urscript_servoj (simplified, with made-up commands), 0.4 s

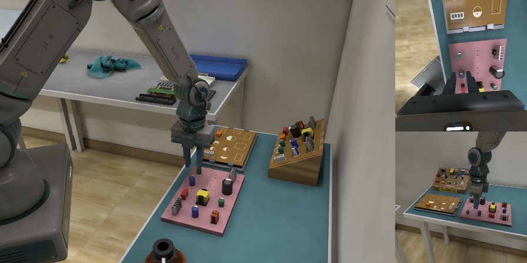R joints -2 35 12 116 -14 29 -30, 503 93 78, 0 0 -100, 81 -59 0, 24. Torso joints 488. Camera 307 -649 616, 24 84 -49, 96 -28 -2
servoj([-0.0307, 0.6193, 0.2131, 2.0271, -0.2460, 0.5138, -0.5203])
rq_move(200)
set_torso([0.488])

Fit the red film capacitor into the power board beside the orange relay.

servoj([0.0834, 0.5671, 0.1995, 2.1913, -0.2696, 0.4059, -0.6051])
